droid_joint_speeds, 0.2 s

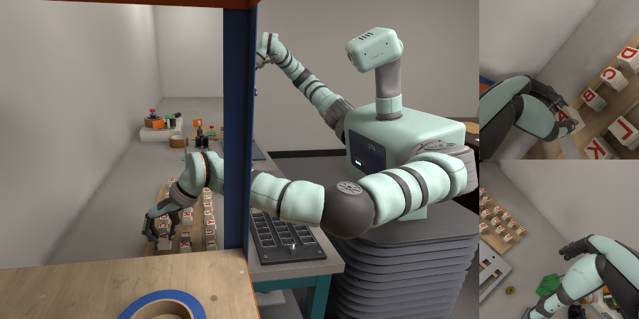R joints 140 105 -85 113 132 -105 71, 468 -340 323, 0 0 -100, 100 0 0, 81, tips 13 -10 103, 18 89 104, 3 90 105. L joints 94 45 -66 68 82 -76 67, 730 148 61, 0 0 -100, -100 4 0, 16, tips 13 -25 104, 19 -54 105, 3 -55 105. Torso joints 138. Base. Camera 637 689 470, -14 -92 -37, -99 15 2

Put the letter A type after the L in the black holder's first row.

[0.02, 0.00, 0.01, -0.01, 0.02, -0.03, 0.01, 0.00, 0.000, 0.000, 0.000, 0.000, 0.000, 0.000, 0.000, 0.000, 0.000, 0.18, 0.29, -0.20, 0.87, 0.14, -0.40, 0.83, 0.98, -0.003, 0.024, 0.013, -0.002, -0.012, 0.005, 0.000, 0.000, 0.000, -0.005, 0.000, 0.000, 0.00]
